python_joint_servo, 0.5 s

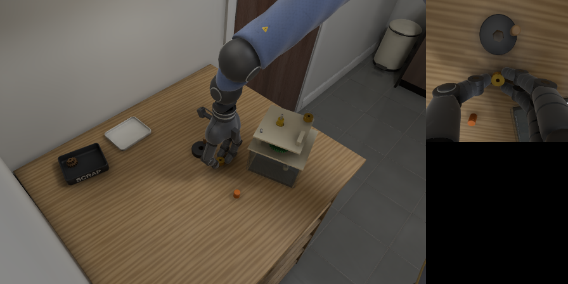R joints 121 19 -128 108 -56 19 -91, 727 -55 25, 1 0 -100, -6 -100 0, 17, tips 0 -22 176, 15 17 178, -15 18 178. Torso joints 592. Base. Camera 386 428 754, 41 -53 -74, -77 -63 3
arm.servo_j([2.105, 0.338, -2.230, 1.892, -0.979, 0.328, -1.594])
arm.gripper.move(0.017)
arm.move_thumb(0.000, -0.022, 0.176)
arm.move_index(0.015, 0.017, 0.178)
arm.move_middle(-0.015, 0.018, 0.178)
torso.move(0.592)
base.move(0.000, 0.000, 0.000)

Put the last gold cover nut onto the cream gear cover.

arm.servo_j([2.149, 0.344, -2.222, 1.899, -0.990, 0.370, -1.680])
arm.gripper.move(0.001)
arm.move_thumb(0.000, -0.016, 0.174)
arm.move_index(0.015, 0.014, 0.177)
arm.move_middle(-0.015, 0.014, 0.176)
